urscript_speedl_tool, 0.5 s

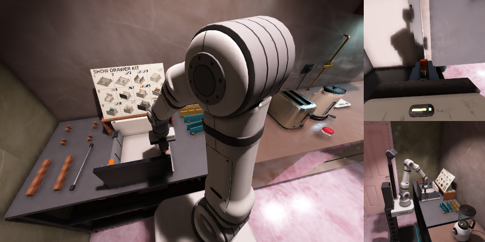R -87 565 368, 0 100 0, 98 0 21, 19. Base. Camera 739, 0 71 70, 100 0 0

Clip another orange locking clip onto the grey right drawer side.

speedl(in_tool([-0.010, -0.016, 0.018, 0.00, 0.00, 0.00]), a=5)
rq_move(255)
set_base([0.000, 0.000, 0.000])
